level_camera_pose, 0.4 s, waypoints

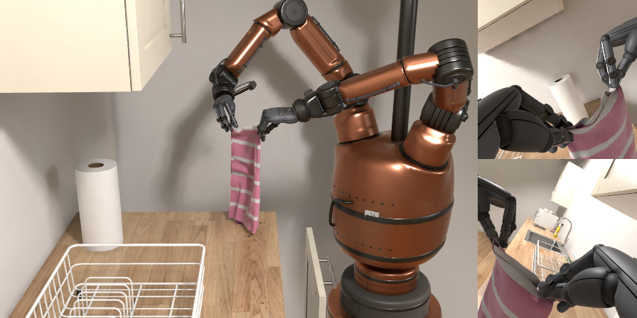R -22 491 1703, 31 78 -54, -36 -43 -83, 0, tips 12 39 105, 20 40 105, 3 42 106, -11 38 102. L 57 489 1618, -46 82 35, 88 37 30, 0, tips 12 -36 105, 18 -45 106, 3 -35 104, -11 -39 102. Camera 1694, 0 33 94, 100 1 0
R494623676531578446464457417000t500500500i500500500m500500500r500500500 L514622654454582535588537530000t500500500i500500500m500500500r500500500

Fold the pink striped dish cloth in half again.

R494612676532578447463459417000t503521490i495489495m501492496 L514611655455582536589535530000t504478490i498517493m501503498r500499500
